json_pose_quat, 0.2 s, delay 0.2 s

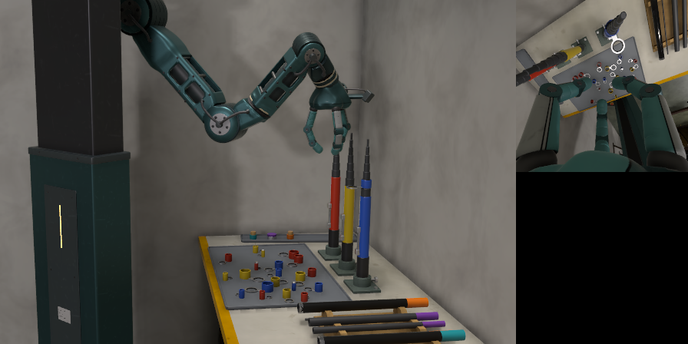R 293 -425 338, 3 -4 -100, -99 15 -4, 38, tips 0 -27 153, 23 13 153, -24 14 153. Base. Camera -1062 -1232 548, 79 59 -17, 61 -80 1
{"arm": {"position": [0.293, -0.425, 0.338], "rotation": [0.002, 0.650, -0.760, 0.026], "gripper": 0.038, "thumb": [0.000, -0.027, 0.153], "index": [0.023, 0.013, 0.153], "middle": [-0.024, 0.014, 0.153]}, "base": [0.000, 0.000, 0.000]}

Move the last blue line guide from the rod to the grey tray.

{"arm": {"position": [0.308, -0.504, 0.391], "rotation": [0.002, 0.549, -0.836, 0.004]}}
